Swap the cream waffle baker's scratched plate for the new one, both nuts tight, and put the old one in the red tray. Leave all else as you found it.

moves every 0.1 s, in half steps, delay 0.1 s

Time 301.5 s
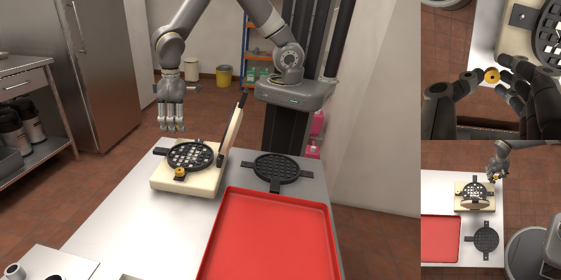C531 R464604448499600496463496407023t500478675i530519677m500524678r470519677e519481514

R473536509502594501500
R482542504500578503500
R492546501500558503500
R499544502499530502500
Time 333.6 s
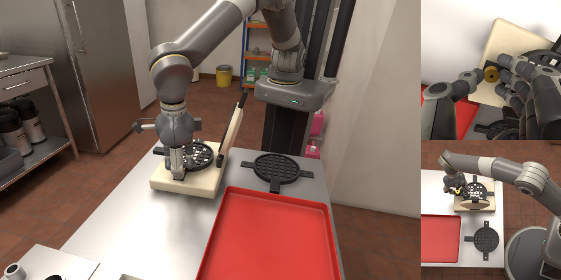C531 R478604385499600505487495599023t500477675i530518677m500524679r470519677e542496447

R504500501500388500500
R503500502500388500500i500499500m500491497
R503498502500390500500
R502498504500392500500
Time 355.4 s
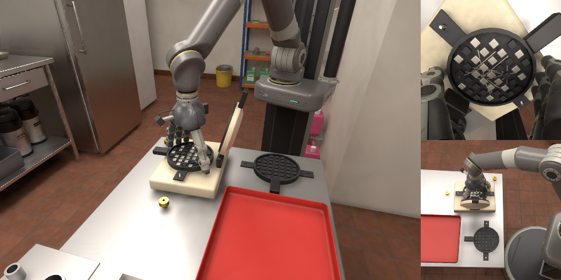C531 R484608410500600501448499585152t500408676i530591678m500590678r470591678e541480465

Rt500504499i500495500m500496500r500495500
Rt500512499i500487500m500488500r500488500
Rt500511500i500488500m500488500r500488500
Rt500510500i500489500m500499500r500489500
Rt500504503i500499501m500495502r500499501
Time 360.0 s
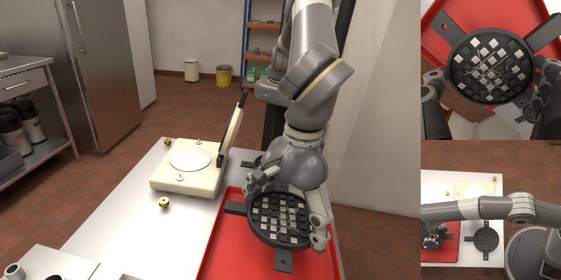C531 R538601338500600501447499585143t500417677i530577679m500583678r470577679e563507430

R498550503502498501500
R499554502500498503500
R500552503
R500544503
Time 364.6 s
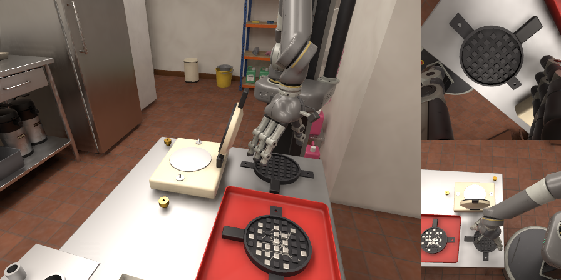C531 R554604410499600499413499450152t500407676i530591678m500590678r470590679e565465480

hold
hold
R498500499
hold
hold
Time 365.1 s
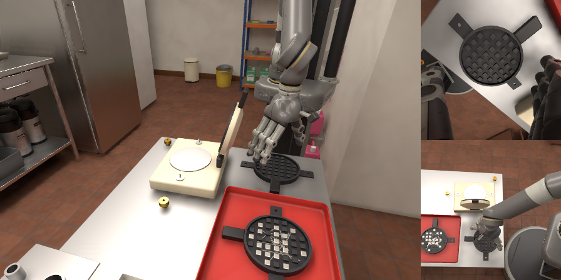C531 R554604410499600499413499451152t500407676i530591678m500590678r470590679e565465480

hold
R500518500
R501538498
R501548498
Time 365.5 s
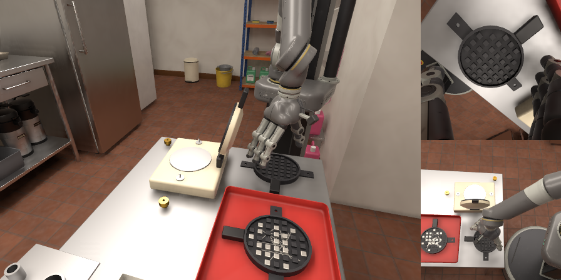C531 R554609410499600500413499451152t500407676i530591678m500590678r470590679e564467477

R501550498500502500500
R503544500
R500534500
R499524502
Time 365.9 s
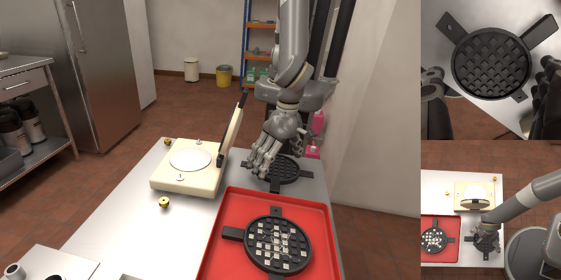C531 R554617409499600500413499451152t500407676i530591678m500590678r470590679e561470470

R502516501
R500508500
R500502500
hold
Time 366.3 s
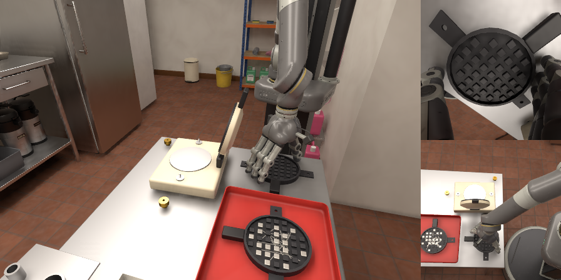C531 R554620410499600500413499451152t500407676i530591678m500590678r470590679e560471469

Rt500504500i500496500m500496500r500496500
Rt500512500i500488500m500488500r500488500
hold
Rt500510499i500490499m500500499r500491499
Rt500496500i500491499m500503500r500491499
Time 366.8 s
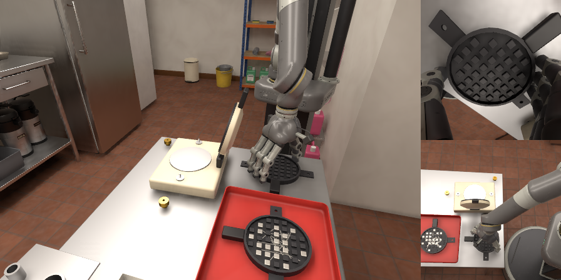C531 R554620410499600500413499451146t500415675i530579678m500585677r470578679e560471469

Rt500511505i500496502m500490503r500497502
Rt500528506i500489503m500482504r500490503
Rt500544506i500486504m500476504r500486504
Rt500541505i500484503m500479504r500485503
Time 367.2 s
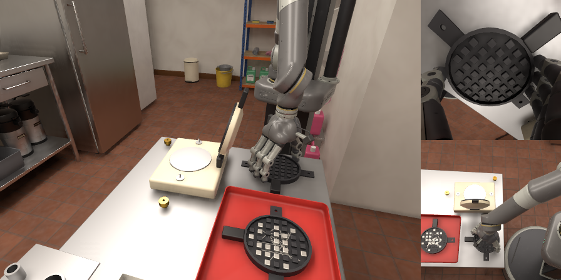C531 R554620410500600500413499451143t500416677i530577679m500583678r470577679e560471469

Rt500541504i500481503m500476504r500482503
Rr500482502
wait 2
R500496500
R500490500
R500478500
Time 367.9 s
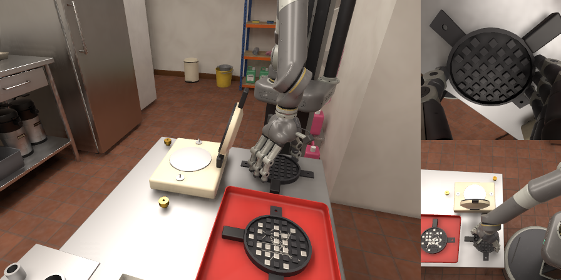C531 R554619410500600500413500451143t500416677i530577679m500583678r470577679e560471469

R500464500500502500500
R501452506500510500500
R499440514500520500500
R500422526500526500500
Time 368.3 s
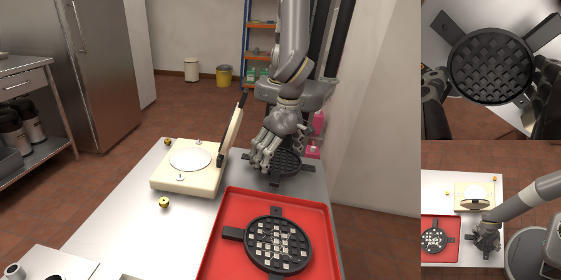C531 R554607412499600500408499461143t500416677i530577679m500583678r470577679e564467477

R502406537500528500500
R502396542500526500500
R503392545500526500500
R503390545503526500500
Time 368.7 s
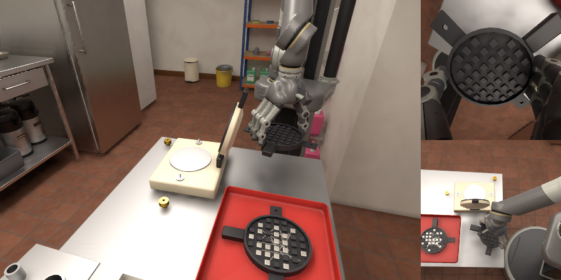C531 R555587420499600499402499478143t500416677i530577679m500583678r470577679e576460498

R501388547503526500500
R495390549501526498500
R486394553501526498500
R471400553503526500500
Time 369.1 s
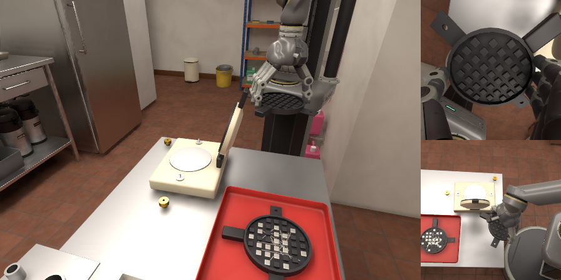C531 R553561433499600499400499501143t500416677i530577679m500583678r470577679e588459517

R454410555503526500500
R433428559503526500500
R415448560502526501500
R400476553502526501500
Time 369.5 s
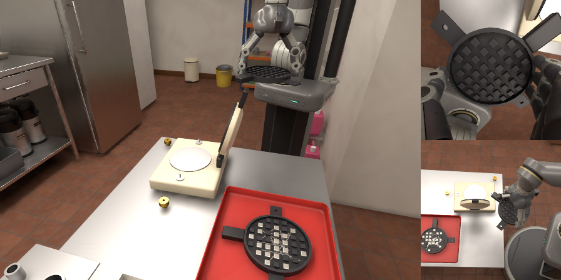C531 R540548444499600500402499519143t500416677i530577679m500583678r470577679e594460525

R391498544503526500500
R386516535503526500500t500539504m500475504
R386526525502526501500
R391534506500526503500
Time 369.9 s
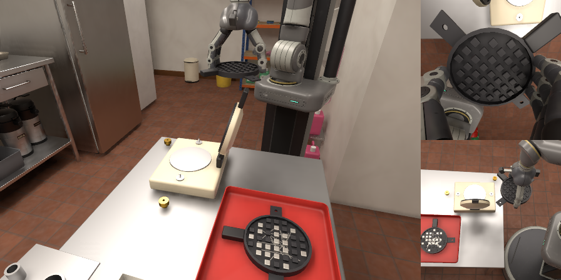C531 R515551452501600500408501538143t500416677i530577679m500583678r470577679e586459516

R396542484500526503500
R407548457500526503500
R422550434500526503500
R443552414500526503500
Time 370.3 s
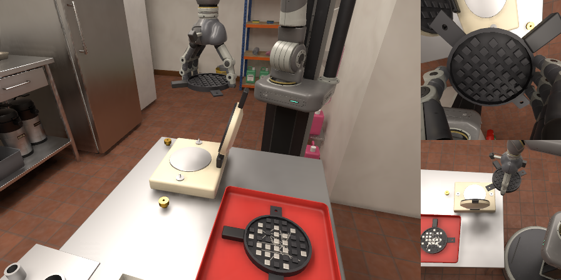C531 R494563441501600501419500558143t500416677i530577679m500583678r470577679e568460501

R458552401499526504500
R466550397499526504500
R472550399498524503500
R476548410498524503500
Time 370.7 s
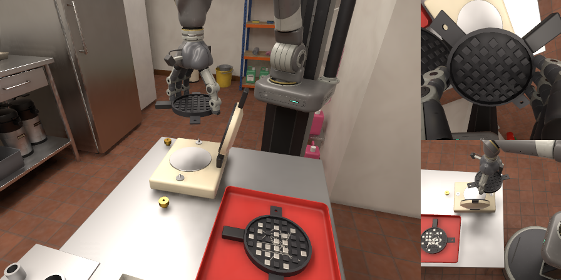C531 R487574422501600502430499572143t500416677i530577679m500583678r470577679e553467484

R480542426498526503500
R488534450499526502500
R494530475499524502500
R497516490498514503500
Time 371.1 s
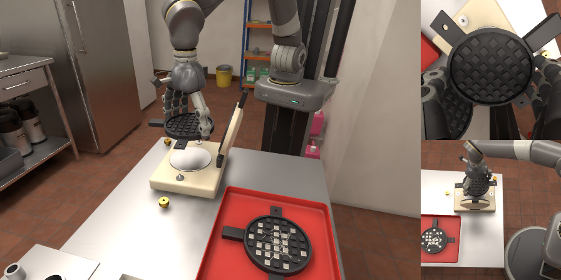C531 R484583410500600502447499585143t500416677i530577679m500583678r470577679e547473473

hold
hold
hold
R501498498500500500500
hold
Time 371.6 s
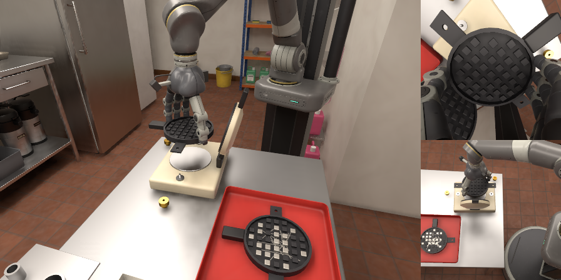C531 R484583410500600501447499585143t500416677i530577679m500583678r470577679e547473473

R500510500
R500532500
R501554498
R501564498e478518486
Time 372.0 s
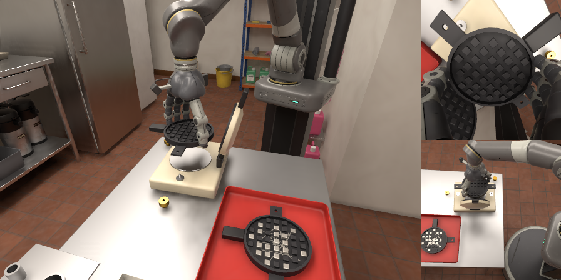C531 R484589410500600501447499585143t500416677i530577679m500583678r470577679e545475471

R501562498
R500550500
R502534501
R502524501
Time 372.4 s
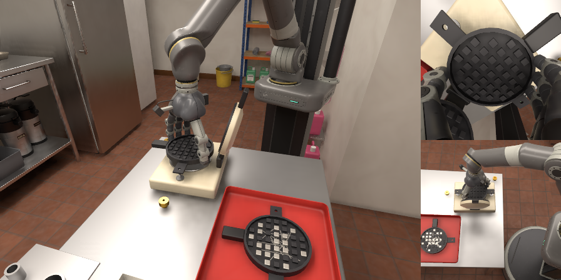C531 R484603409500600501447499585143t500416677i530577679m500583678r470577679e541479468

R499518502
R500512500t500538504m500474504r500481503
R502508501
R502504501
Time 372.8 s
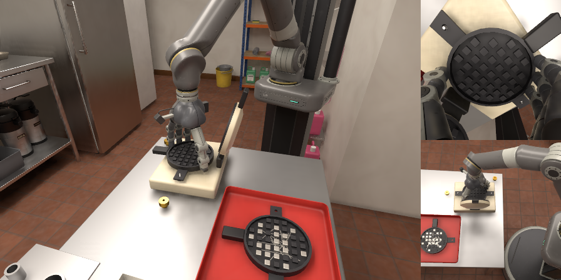C531 R484607409500600501447499585143t500416677i530577679m500583678r470577679e540480466

R500502500
hold
hold
R500502500t500519504i500490502m500487503r500491502
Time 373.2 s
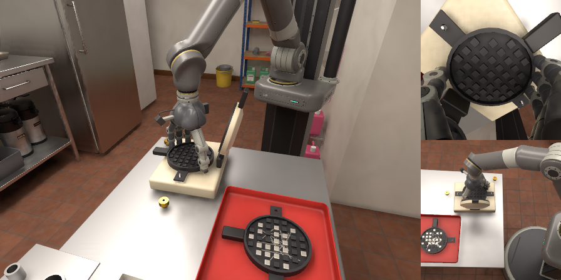C531 R484607409500600500447499585143t500416677i530577679m500583678r470576679e540480467

Rt500501500i500500501m500500501r500500501
Rt500499500i500502500m500502500r500502500
Rt500498500i500503500m500503500r500503500
Rt500497500i500503500m500503500r500503500
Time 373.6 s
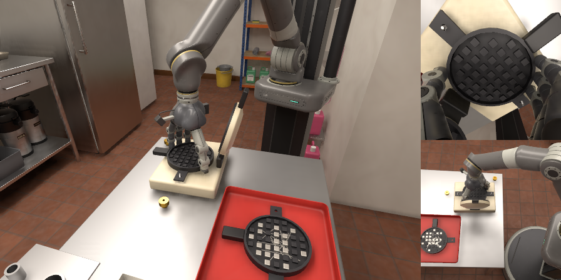C531 R484607409500600501447499585149t500413676i530579679m500586678r470579679e540481466

Rt500494500i500510500m500505500r500510500
Rt500494500
Rt500496500i500506499r500507499
hold
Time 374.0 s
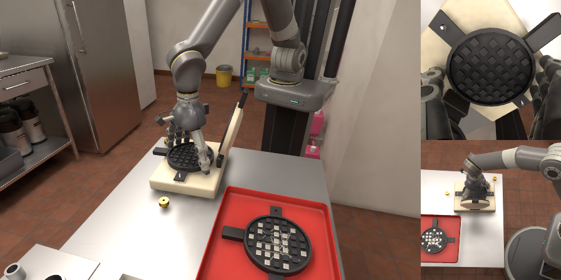C531 R484608409500600501447499585152t500407676i530589679m500591678r470589679e540481466

hold
Ri500501500
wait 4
R502500501
hold
hold
hold
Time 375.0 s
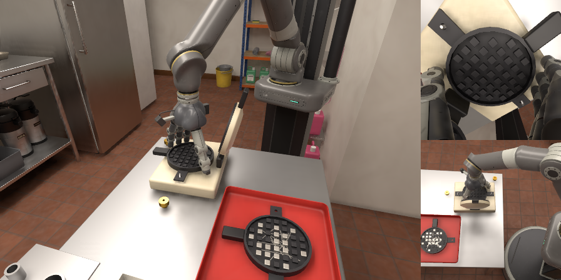C531 R484608409500600501447499585152t500407676i530590678m500591678r470590678e540481466

R500490500
R500478500
R500466500
R500460500t500505500i500496500m500496500r500496500
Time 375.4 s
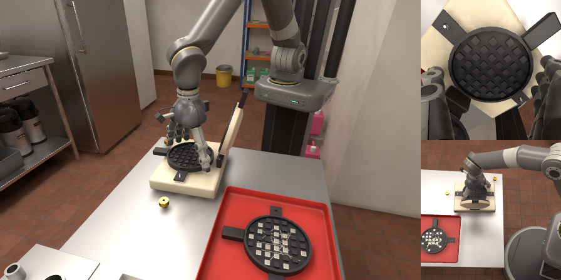C531 R484603409499600501447499585152t500407676i530590678m500591678r470590678e542479468

R498466499495494503500t500513500i500488500m500488500r500488500
R498476496490486510500m500488500
R495484491485484516500t500509499i500490499m500489499r500490499
R493490487481484521500t500507499i500490499m500489499r500490499
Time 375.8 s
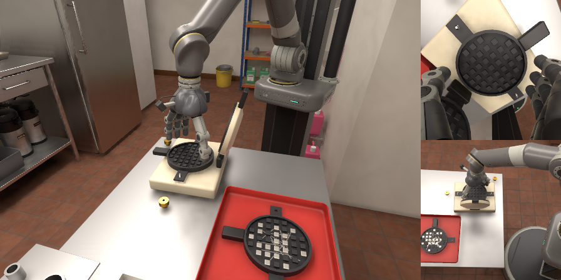C531 R483597408493599493441501580134t500420676i530577678m500577678r470577678e545474473

R492492484479486524500t500506500i500489500m500488500r500489500
R491494483480486525500t500507500i500488500m500487500r500488500
R489496481486486522500t500507499i500488500m500487500r500488500
R489498479490486515500t500508499i500488500m500488500r500488500
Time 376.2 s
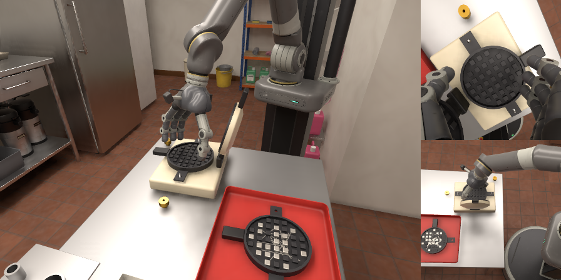C531 R481596404477595478432500573111t500427676i530563678m500562678r470563678e550471477

R489498479496486512500t500508499i500488500m500487500r500488500
R490500480501486508500t500509500i500488500m500487500r500488500
R490500477503484505500t500510500i500488500m500488500r500488500
R490502477503484505500t500511500i500488500m500488500r500488500
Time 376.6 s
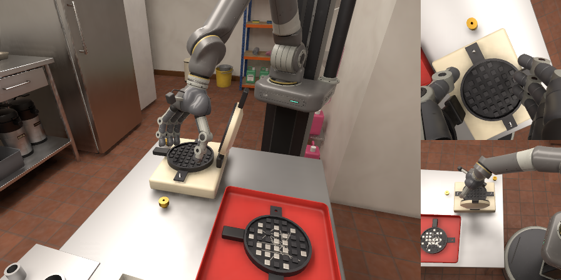C531 R478596398474593475423495563083t500438676i530547678m500545678r470547678e548472476

R490502480502486504500t500512500i500488500m500488500r500488500
R493502477502486504500t500511500i500488500m500489500r500488500
R492502478503486505500t500512500i500495500m500495500r500495500
R493504477503486505500t500512500i500495500m500496500r500495500
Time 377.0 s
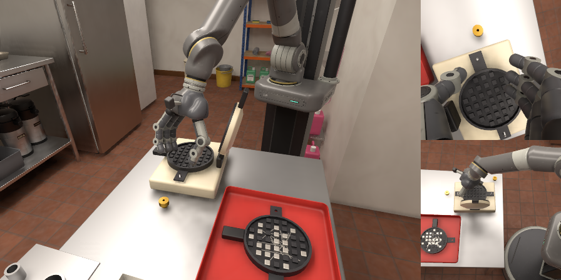C531 R476596394473593474417492555061t500449676i530536678m500534678r470536678e546474473

R493502477502486507500t500512500i500496500r500496500
R493504477502486507500t500512500
R493504477503486505500t500503500m500497500
R494506478503486505500t500513497i500492498m500492498r500492498
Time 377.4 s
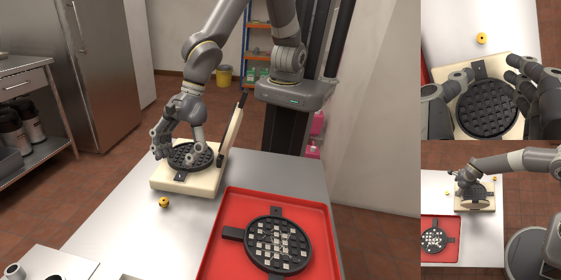C531 R475597388472592474412487545047t500461676i530532678m500532678r470532678e544476470

R493504477502486507500t500502500i500499500m500499500r500499500
R494506478502486507500t500512498i500495499m500496499r500495499
R492506478503486505500t500499501i500504501m500504501r500504501
R492506478503486505500t500499501
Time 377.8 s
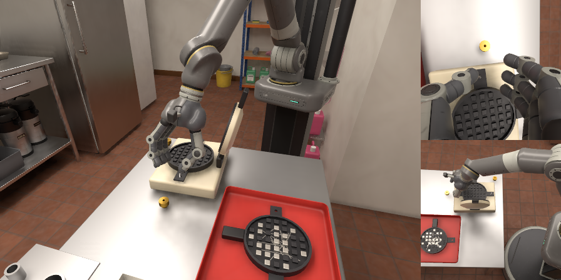C531 R473599383471592473408481534037t500468675i530530678m500529677r470529678e543479467

R493508479502486507500
R494508478501486506500
R494508478502486504500
R492508478503486505500e483514492
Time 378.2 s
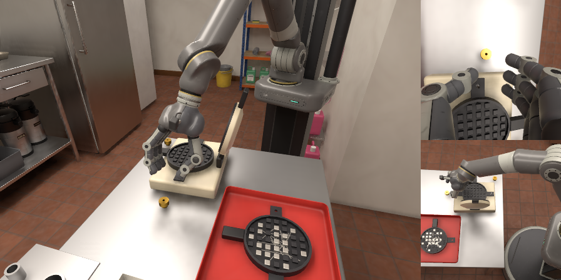C531 R472600378470591471406477524042t500466676i530532678m500531678r470532678e540482464

R492508478509486502500
R492508478514486496500
R491510475521484489500
R490512477527484485500
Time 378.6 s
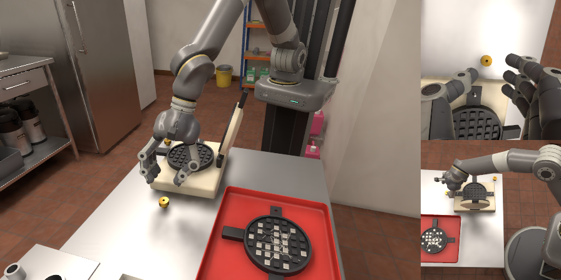C531 R470603373478596481403479508042t500466676i530532678m500532678r470532678e534488460

R489512479528484481500
R493514479527484478500
R496520486522486484500
R498522493516486490500
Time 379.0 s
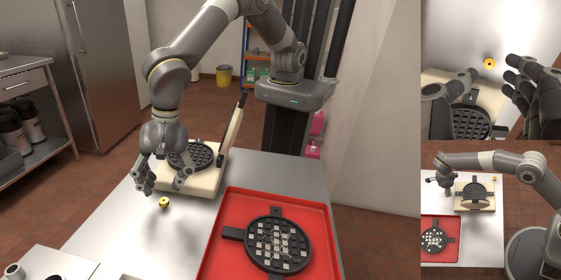C531 R469607369492600498401492494042t500466676i530532678m500532678r470532678e527504450

R500512497508490493500
R500504500
hold
hold
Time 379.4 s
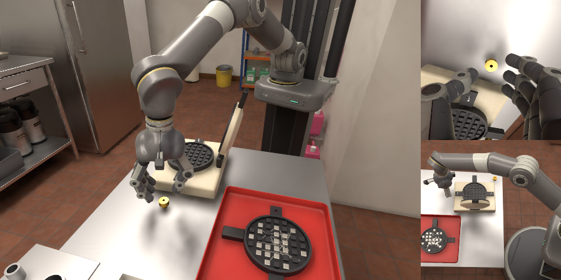C531 R469608369494600499401494491042t500466676i530532678m500532678r470532678e526508448

R498516499
R497530500
R499538502
R499534502500500503500
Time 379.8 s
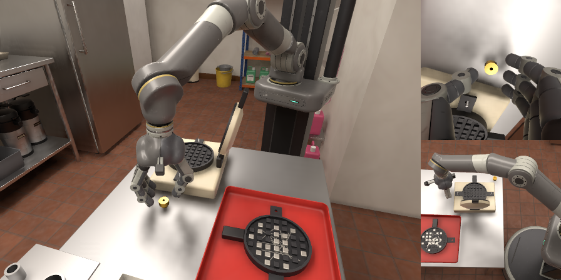C531 R468613369494600499401494491042t500466676i530532678m500532678r470532678e525511447

R500530500
R501522498
R500512500
hold
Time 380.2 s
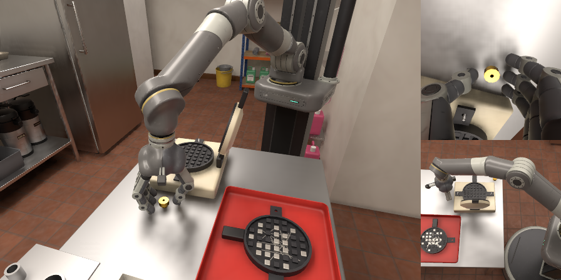C531 R469618369493600500401493491042t500466676i530532678m500532678r470532678e524513446

hold
Rt500504500i500496500m500496500r500496500
Rt500512500i500488500m500489500r500488500
Rt500503500i500499500m500499500r500499500
Rt500502500i500498500m500498500r500498500
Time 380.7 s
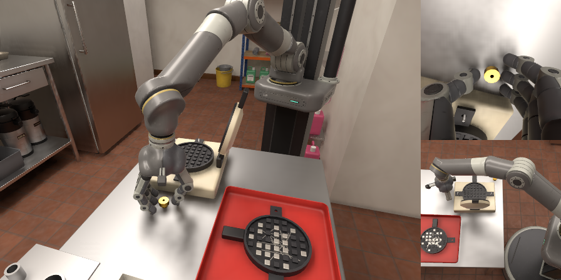C531 R469618369493600500401493491029t500473676i530525678m500525678r470525678e524513446

Rt500505500i500495500m500495500r500495500
Rt500505500i500495500m500495500r500495500
Rt500505500i500495500m500495500r500495500
Rt500501499i500500499m500499499r500500499
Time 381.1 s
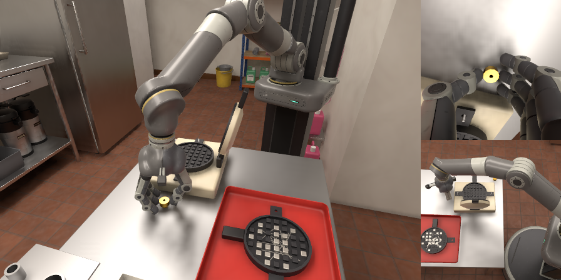C531 R469618369493600500401493491025t500475676i530522678m500523678r470522678e524513446

Rt500504498i500499499m500498499r500499499
Rt500507497i500498499m500496498r500498499
Rm500496499
Ri500497500m500495499r500498500
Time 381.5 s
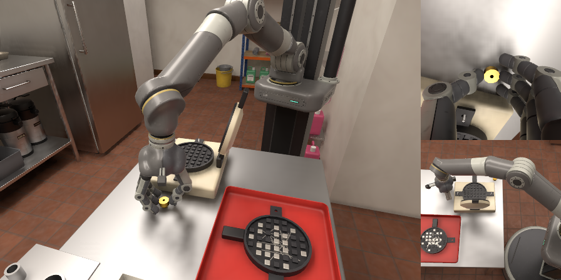C531 R469618369493600500401493491023t500477675i530521677m500524678r470521677e524513446

Rt500505499m500494499r500498500
Rm500493498
Rm500492498
R500498500t500505499i500499500r500499500
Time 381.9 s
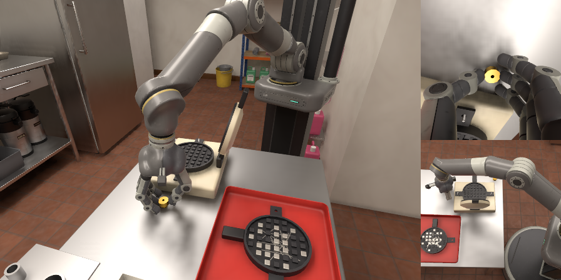C531 R469618369493600500401493491023t500478675i530519677m500524678r470519677e524513446

R500494500r500499500
R500488500m500492498
R500480500i500499500r500499500
R499472502500496500500
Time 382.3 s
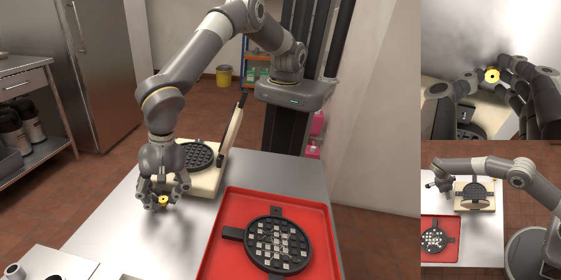C531 R468616369493600500401493491023t500478675i530518677m500524678r470518677e525511446

R499470502500476500500
R499470502501450498500
R496470502501428498500
R493470502500414497500
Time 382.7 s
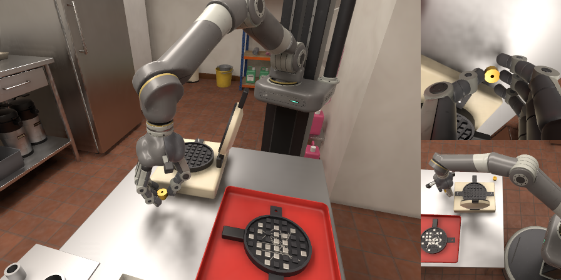C531 R468608370494600497414493449023t500478675i530517677m500524678r470517677e524508450

R494474508500410497500
R496478512500410500500
R503482515501408498500e477492533
R508484519500406497500
